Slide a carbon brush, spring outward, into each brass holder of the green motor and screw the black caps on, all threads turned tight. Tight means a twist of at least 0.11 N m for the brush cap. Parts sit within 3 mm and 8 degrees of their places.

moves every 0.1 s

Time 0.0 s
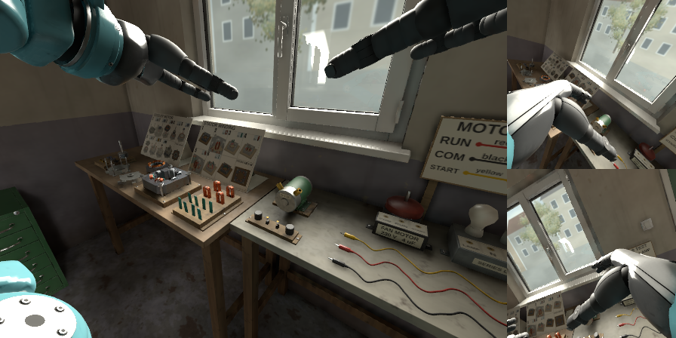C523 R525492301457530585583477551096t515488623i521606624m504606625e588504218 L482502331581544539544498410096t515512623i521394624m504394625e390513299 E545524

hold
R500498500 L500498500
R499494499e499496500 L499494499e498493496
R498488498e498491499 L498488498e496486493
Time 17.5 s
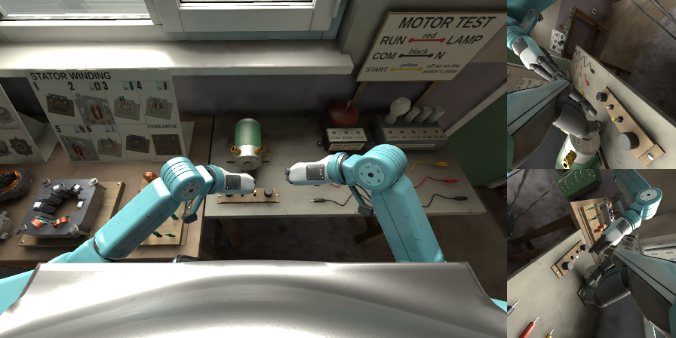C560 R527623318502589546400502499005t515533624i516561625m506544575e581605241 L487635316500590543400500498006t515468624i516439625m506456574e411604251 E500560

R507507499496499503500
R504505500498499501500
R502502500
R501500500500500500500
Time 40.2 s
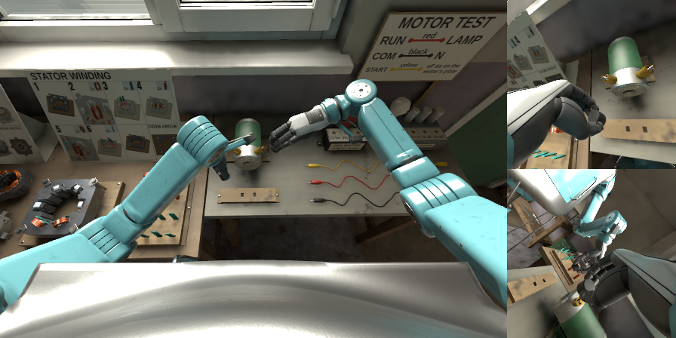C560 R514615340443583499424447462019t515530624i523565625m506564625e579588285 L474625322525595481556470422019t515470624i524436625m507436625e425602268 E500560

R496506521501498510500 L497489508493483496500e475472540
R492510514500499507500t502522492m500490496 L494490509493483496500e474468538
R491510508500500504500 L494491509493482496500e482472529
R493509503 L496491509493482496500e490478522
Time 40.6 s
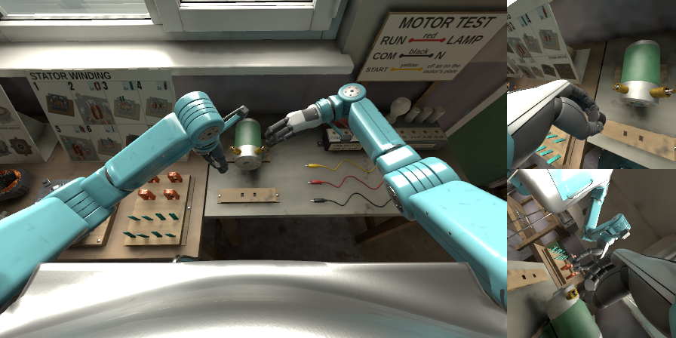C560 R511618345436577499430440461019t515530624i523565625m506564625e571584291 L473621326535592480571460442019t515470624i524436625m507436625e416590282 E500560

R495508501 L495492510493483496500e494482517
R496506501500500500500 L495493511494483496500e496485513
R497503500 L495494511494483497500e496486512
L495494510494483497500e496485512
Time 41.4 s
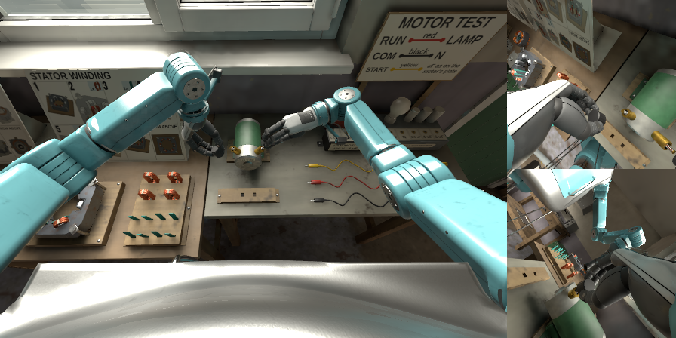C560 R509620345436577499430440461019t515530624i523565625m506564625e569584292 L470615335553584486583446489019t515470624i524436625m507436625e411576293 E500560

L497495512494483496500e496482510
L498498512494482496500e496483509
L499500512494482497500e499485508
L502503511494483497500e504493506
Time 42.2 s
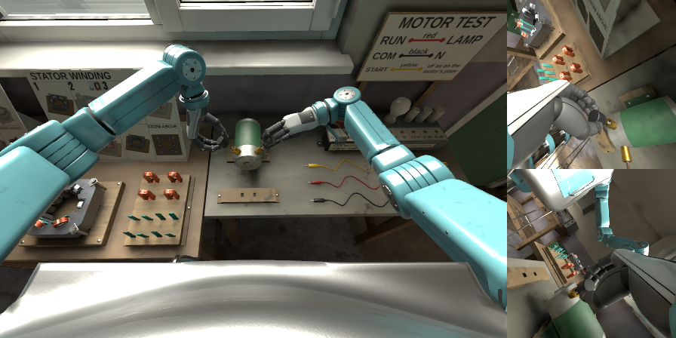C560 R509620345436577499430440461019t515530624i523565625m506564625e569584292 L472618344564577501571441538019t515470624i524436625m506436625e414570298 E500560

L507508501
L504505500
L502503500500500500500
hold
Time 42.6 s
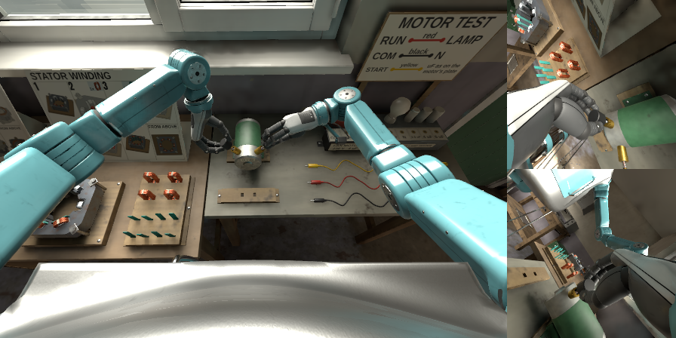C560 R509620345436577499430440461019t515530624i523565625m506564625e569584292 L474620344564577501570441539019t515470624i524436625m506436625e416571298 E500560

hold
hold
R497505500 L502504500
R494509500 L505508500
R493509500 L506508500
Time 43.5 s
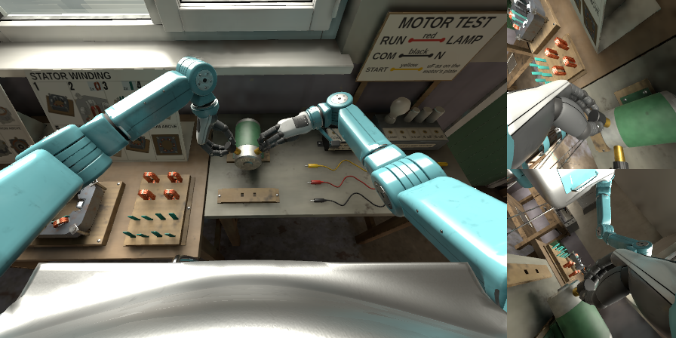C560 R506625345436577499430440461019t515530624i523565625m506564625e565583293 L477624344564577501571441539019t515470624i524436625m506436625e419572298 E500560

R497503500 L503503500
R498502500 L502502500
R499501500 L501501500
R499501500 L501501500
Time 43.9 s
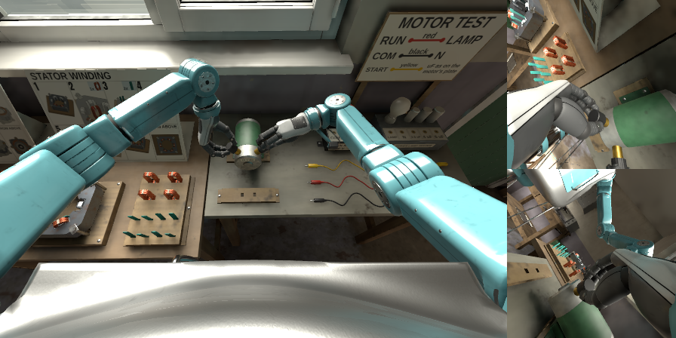C560 R505626345436576499430440461019t515530624i523565625m506564625e565583293 L478625345564577501571441539019t515470624i524436625m506436625e420573298 E500560

hold
hold
R499501500486517500500 L501501500514517500500
R498502500472534499500 L501501500528534500500
R499502499466541499500 L501501499534541500500e465501486
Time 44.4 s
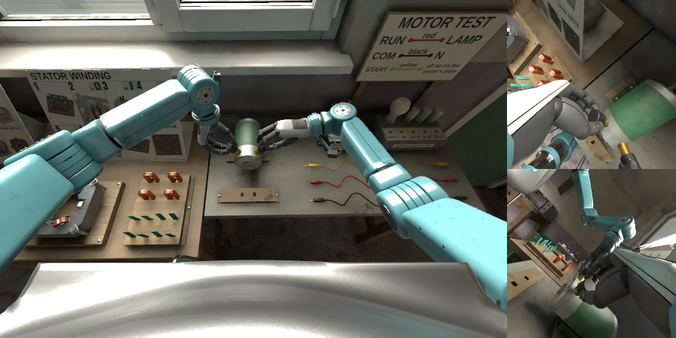C560 R505626345436577499423436500019t515530624i523565625m506564625e569591285 L477625345564577501577436499019t516470624i524435625m506436625e414573297 E500560

R499502500466541500500 L500501500534541500500
R499502500467539500500 L500501500533539500500
R499502500469537500500t501523491 L500501500531536500500
R499502499471535500500e509511471 L500501500529534500500t501477492e472498483
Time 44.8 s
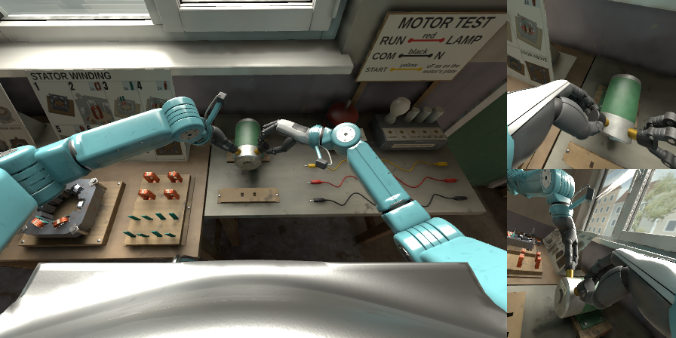C560 R505626345436577498442454567019t515530624i523565625m506564625e578599268 L478625344564577502558454433019t516470624i524436625m506436625e401574289 E500560

R498502499473533500500 L500501500527533500500
R498501499473533500500t502524491i498487496m500489496e486513478 L500501501527533500500
R498501500471535500500 L501501501529535500500
R498501500468538500500 L500501501531538500500
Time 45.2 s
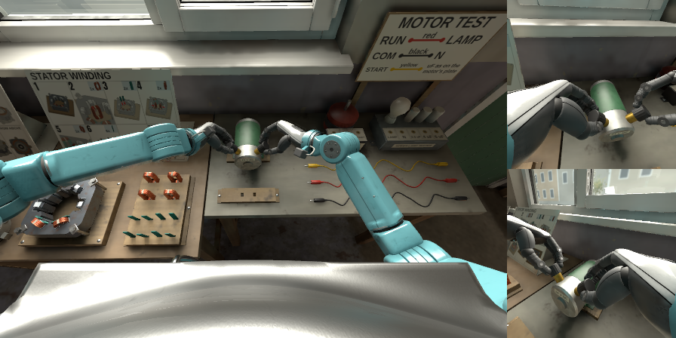C560 R505625345436577498484489598019t513530624i523564625m506564625e573604259 L478625344564577501514490402019t515470624i523436625m506436625e390572282 E500560

R499501500466541499500e464506498 L500501501533540500500
R498502500465542499500e480497516 L501501501534541500500
R498501500465542499500e491490532 L501501501535541500500
R498501500465542500500e494484541 L501501502535541500500
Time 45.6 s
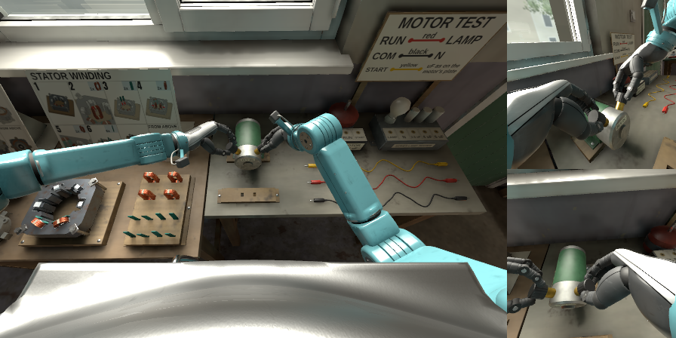C560 R505625345435576499542537583019t513530624i523564625m507564625e563604264 L477626344564577502457538418019t515470624i523436625m506436625e387568282 E500560

R498502500465542500500e493478546 L501500502534541500500
R499502500464541499500t505524492i499488497e491473548 L501500502534541500500e525502520
R499501500464541499500e489469546 L502500502534542500500
R498501500464541499500e489467542 L502500502534541501500
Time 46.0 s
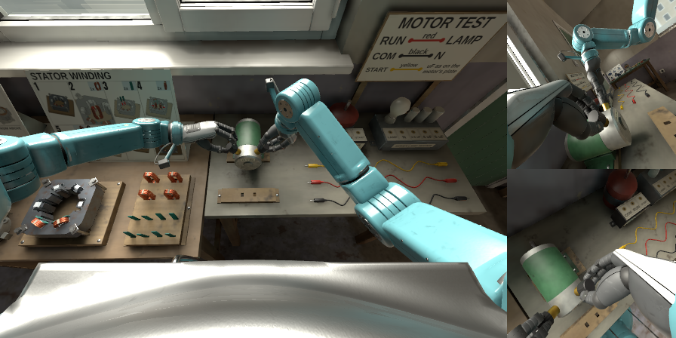C560 R505625345435576499575564519019t514530624i525564625m507564625e560594283 L477626345564576502425564484019t515470624i523436625m506436625e396567290 E500560

R498502500465541499500t505522493i497489497m499489496e489466538 L502500501534541501500
R499501500466540499500t504518495i498492498m499492497e490466533 L502500501533540501500t500482494i499508498m500508497
R499501500476528500500t501507498i499497499m500497499e493476521 L502500501522528500500t500493498i500503499m500503499
R499500500488513500500t499500500i501500500m501501500 L501499501510513500500t500501500i500499500m500499500
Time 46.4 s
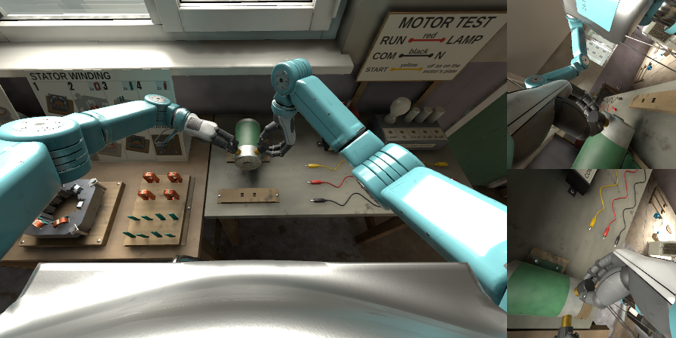C560 R505625345436576499570558459020t514529624i524564625m506565625e556581295 L477626344565576501431558544021t515471624i524435625m506435625e414567299 E500560

R499500500496504500500t500499500i501501500m501501500 Lt500501500m500499500
Rt500499500i500502500m500502500 Lt500501500i500498500m500498500
Rt500498500i500502500m500502500 Lt500501500i500498500m500498500
Rt500496500i500504500m500504500 Lt500503500i500497500m500497500
hold
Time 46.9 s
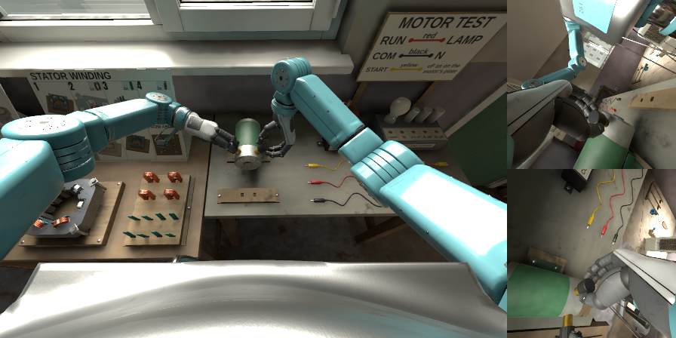C560 R504625345436576498569557456027t514526624i525568625m507568625e556580296 L477625345564576501432557545026t515474624i524432625m506433625e416567300 E500560

Rm500501500 Li499500500
R501500501507493500500t501499500i499501500e514498501 L500500500494492500500t500501500i500499500m500499500
R501499501521477500500e535494502 L500500500481476500500t500501500
R501500499530464500500m499500500e545496498 L499500500470464500500m500499500
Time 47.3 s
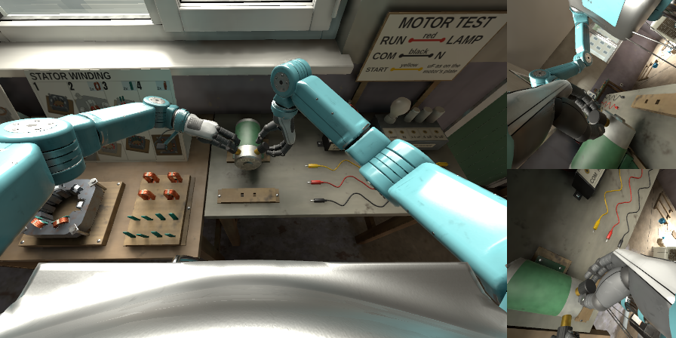C560 R505625346436577500574562475031t514524624i524570626m507569625e562579297 L478626345564577502426561527030t515476624i524431625m506431625e409567297 E500560

R500501497533459500500 L499500499465459499500
R501501498534459501500 L500500499465458499500
R501500500534459501500 L500500500465458499500
R501500500534459501500e540499483 L500499500465457499500
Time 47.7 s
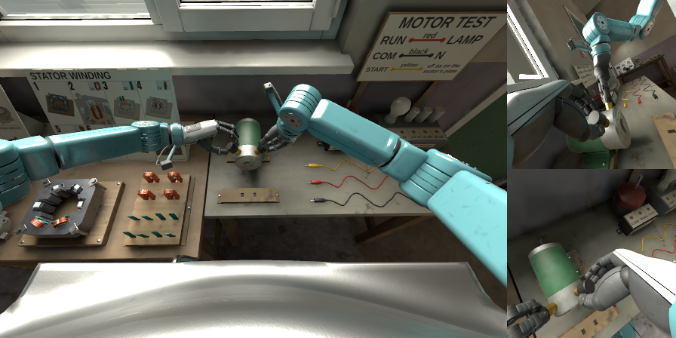C560 R505625345436577499565555551031t514524624i524570626m506569625e580580292 L478625345564577501434556451031t515476624i524431625m506430625e392567287 E500560

R500500500535459501500 L499500499465457499500
R500500500535459501500 L499501499465458499500
R501500500534459501500 L500501499465459500500
R501500501534459501500e527488489 L500501500465459500500
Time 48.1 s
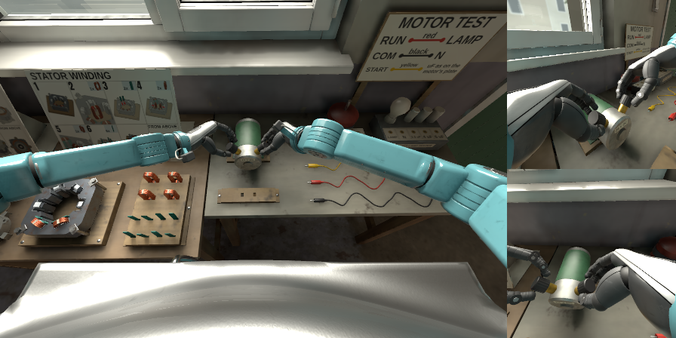C560 R505625345436577498516516597031t514524624i524570626m506569625e594579284 L478625344565576501483516403031t515476624i524431625m506430625e387569281 E500560

R501500502535459501500 L500501500466459500500
R501500502535459501500 L499501500466459500500e520508513
R501500503535460502500 L499500501465458501500
R502500504534460502500e492476524 L500500502465458501500
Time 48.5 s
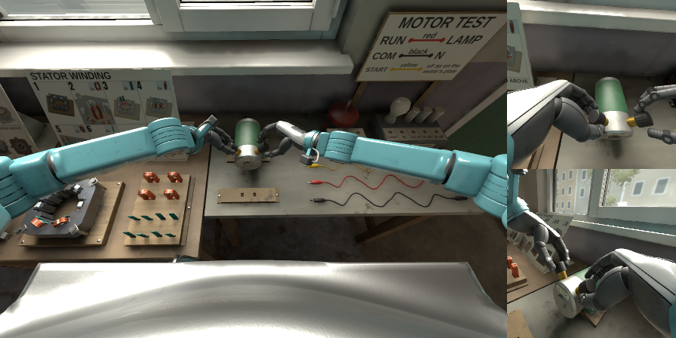C560 R505626345436577499458466584031t514524624i524570626m506570625e600570287 L478625344565576501541466415031t515476624i524431625m506430625e394573285 E500560

R501500503534459501500e482484524 L500501501465459501500
R500500501534458500500 L500500501465459501500
R499499500534458500500 L500499501465459500500
R499499500534458500500 L500500501465459500500e535497518
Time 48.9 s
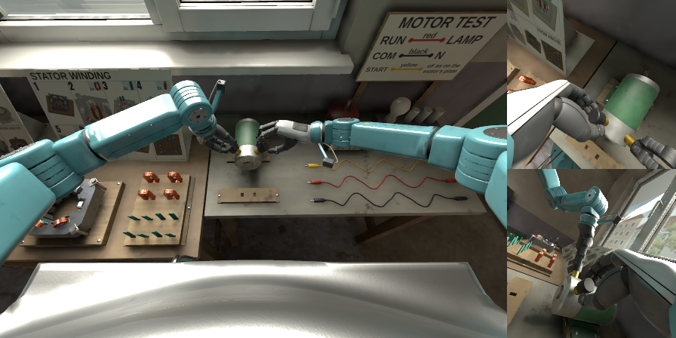C560 R505626345436577500425437520031t514524624i524570626m506570625e589566296 L478625344565576501575437480031t515476624i524431625m506430625e409574293 E500560

R499499500534459501500 L500500502465459501500
R499498500527466501500 L500500501472467501500
R499498499514482500500 L500500500486483500500
L500500500496495500500
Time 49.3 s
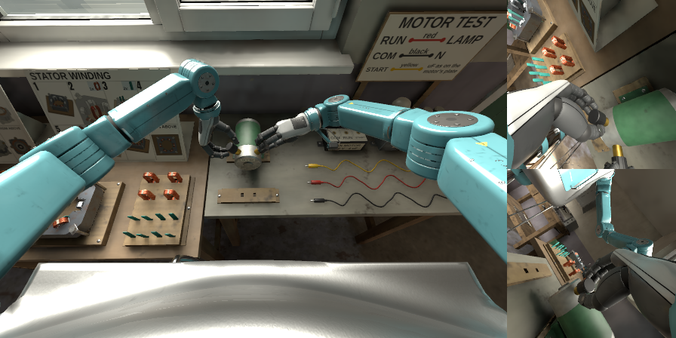C560 R505626345436577499430441461031t514524624i524570626m506570625e573567302 L478625344565576501570440539031t515476624i524431625m506430625e420573298 E500560

hold
Rt501505500i500494500m500495500 Lt500495500i500504500m500505500
hold
Ri500494500m500495500 Lm500505500
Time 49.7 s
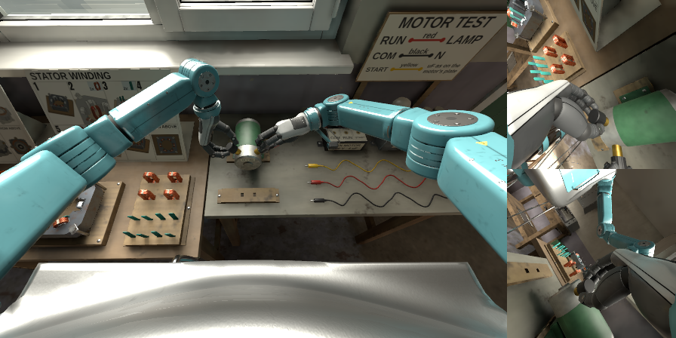C560 R505626345436577499430441461024t515527624i524566626m506566625e573566303 L478625344564577501570441539025t515473624i524433625m506433625e420573298 E500560

Ri499498499m500499499 Lt500496500i500498500m501500500
Rt501513497i499493498m500495498 L500500500t500496499i500501500m500502499
Rt502524492i498489496m500490496 Lt501486496i499507498m500507497
Rt503527490i498486496m500488495 Lt502477492i498513497m499513495
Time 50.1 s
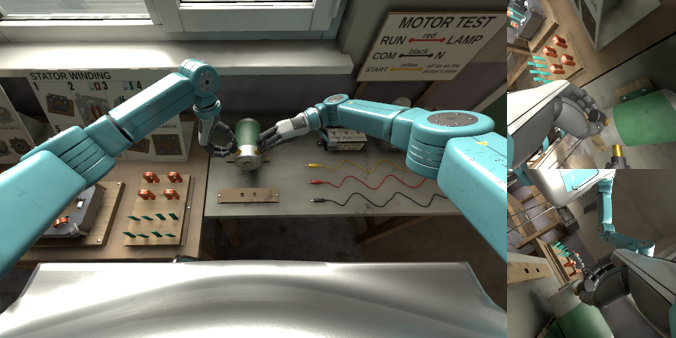C560 R505626345436577499430441461020t515530624i524564625m506564625e573566303 L478625344564576501570440539021t515470624i524434625m506435625e420573298 E500560

R500500500t503527490i498485495m500487495 Lt503474490i498513496m499514494
R500500500493507500500t502526490 L500500500507508500500i498513496m499514494
R499500500480523500500 L500500500520524500500t502480493i499510497m500510496
R500500500470536500500t503524491i497487496m499488495 L499500500531536500500t501483495i499509498m500509497
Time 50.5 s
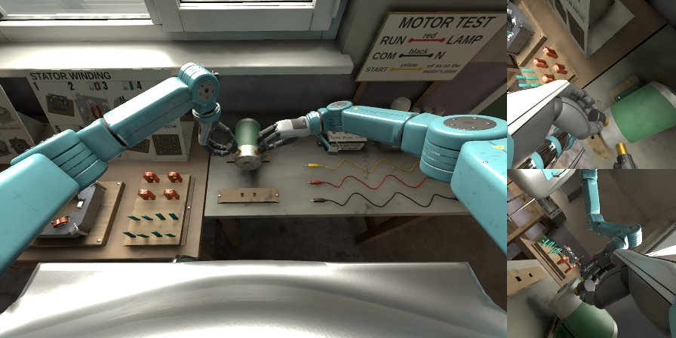C560 R505626345436577498425437480019t515530624i525564625m507564625e579567301 L478625344564577501575437520019t515469624i524434625m505436625e416574297 E500560

R500500500467541500500t503523492i497488497m499489496 L499501500534540501500t501481494m500510497e465500486
R499500500466541500500t504521493i497489497 L499501500534541501500t502478492i498511497m500511496
R499500500465541500500t503520493m499491496 L500501500534541500500t502476491i498511496m500512495
R499500501466541500500t503519494i498491497m499491497 L500501501534541500500
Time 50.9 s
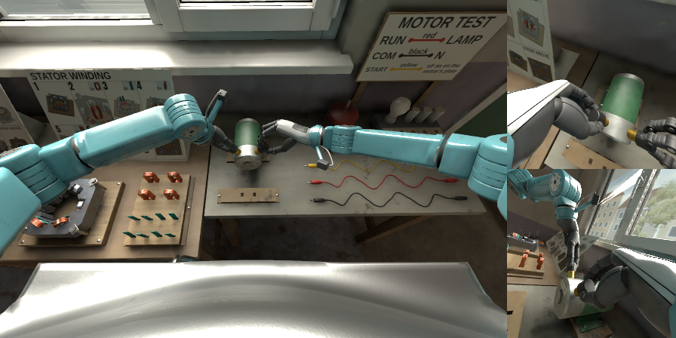C560 R505626345435576498441451564019t514529624i524563625m506564625e596567292 L478625344564577501560451436019t515470624i523435625m505436625e402574290 E500560

R499501500466541499500t503518494m500493497 L499500501534541500500i499511497e468496479
R499501500466541499500t504518495 L500500501534541500500
R500501500466541499500i498492498 L500500501535541500500
R500501500466540499500 L500500501535541499500
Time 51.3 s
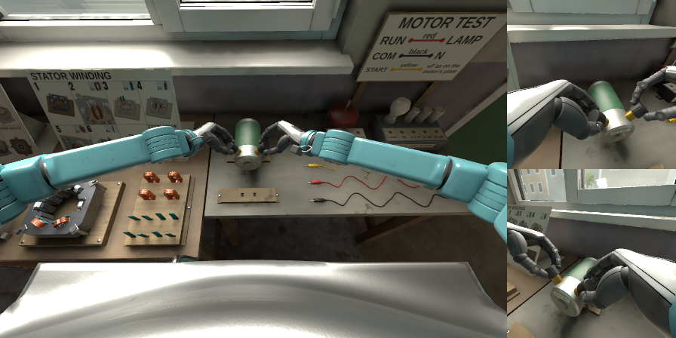C560 R505626345435576499492495600020t514529624i524564626m506565625e599575284 L478626344564577501507496400019t515470624i524435625m506436625e390573281 E500560

R499501500466541499500t504519494i498491497m499491497 L500500502534541499500t503478492i498510497m500511496
R499501501466541499500e472510513 L500500502534541500500i498509497m500510496
R499501501466541499500 L501499502535541500500t502479493
R499501501466541499500 L501499502534541500500e513492518
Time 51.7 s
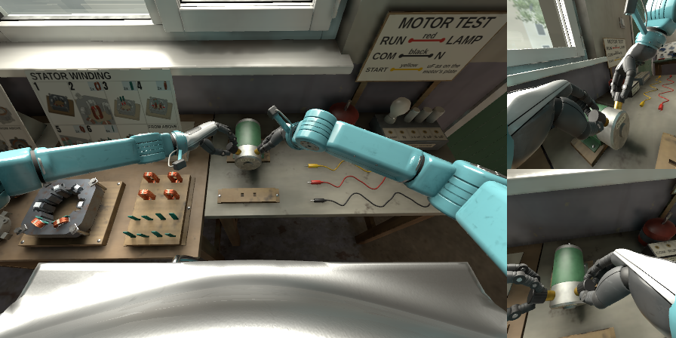C560 R505626345435576499542537583020t515530624i524564625m506564625e589580287 L477626344564577502456538418019t515470624i524435625m506436625e387567283 E500560

R499500501465541499500 L501499502534541500500
R499500501465541499500 L501499501534541500500
R500501501465540499500e461495518 L502499501534541500500
R500501501466540499500 L502499501534541501500
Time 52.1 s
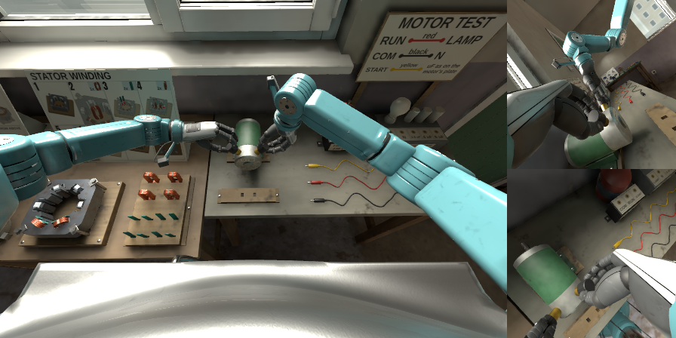C560 R505626345435576499576565508020t515529624i524564625m505564625e572580294 L477626345564577502424564494020t515470624i524435625m506436625e398568291 E500560

R500501500466541499500e467486517 L502499501534541501500
R499500500471534499500t502511497i499494498m500495498 L502499501528535500500t501488497i499505499m500505498
R499500500483519499500t500501500i500499500m500499500e487489509 L501499500515520500500t500499500i500501500m500501500
R499500500494507500500t500499500i500501500m500501500 L501499500506507500500t500501500i500499500m500499500
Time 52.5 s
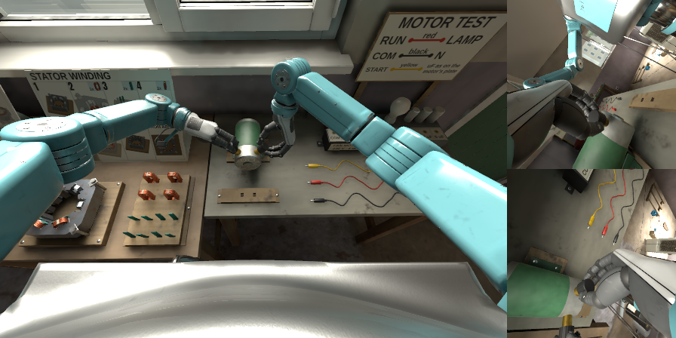C560 R504625345436577498569557456022t515528624i524565626m505565625e561575300 L477626345564577501431557545022t515471624i524434625m506435625e415568300 E500560

Rt500499500i500502500m500502500 Lt500501500i500499500m500499500
Rt500499500i500502500m500502500 Lt500501500i500498500m500498500
Rt500498500i500502500m500503500 Lt500502500i500497500m500497500
Rt500496500i500503500m500503500 Lt500503500i500497500m500496500
Rt500497500 Li500499500m500498500
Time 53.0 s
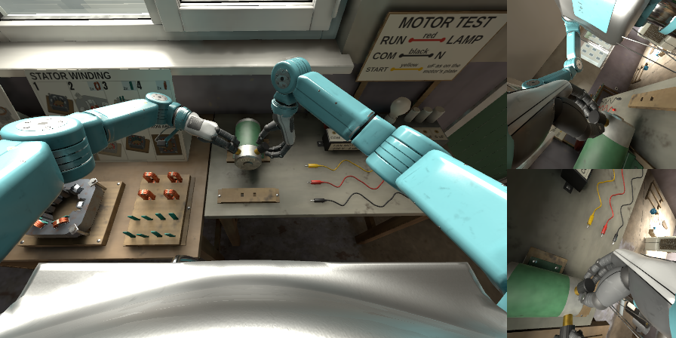C560 R504625345435576498569557456028t515526624i524568626m505568625e561574300 L478626345564576502431557545028t515474624i524431625m506432625e415568300 E500560

R500500500502498500500 L501500500498498500500t500502500m500499500
R501500500513485500500 L500500500487485500500
R501500500526469500500m501501500 L500500500474469500500m501499500e459500483
R501500499533461500500 L499500499467460499500i500499500
